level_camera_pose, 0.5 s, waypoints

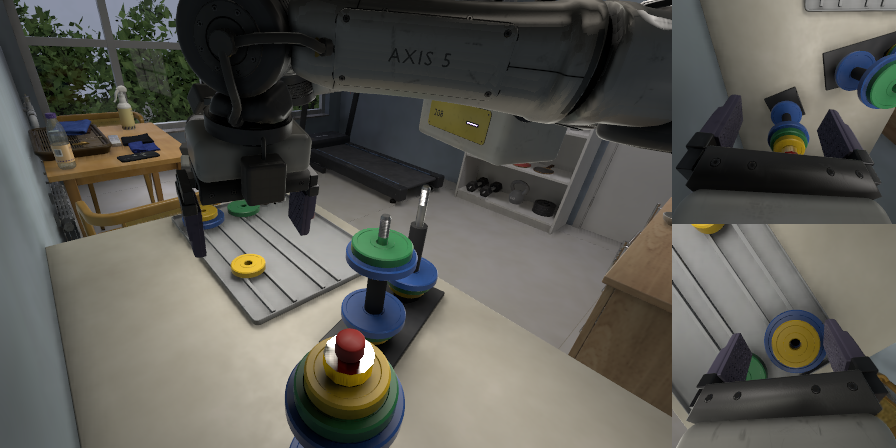R -331 383 831, 14 83 -54, -97 1 -24, 90. L -77 171 301, -8 99 15, 88 0 48, 94. Base. Camera 479, 3 48 88, 100 -6 0
R417596458514583446403501476090 L481543325492599515588500548094 B500500500

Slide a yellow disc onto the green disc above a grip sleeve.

R414602459510582443401500484090
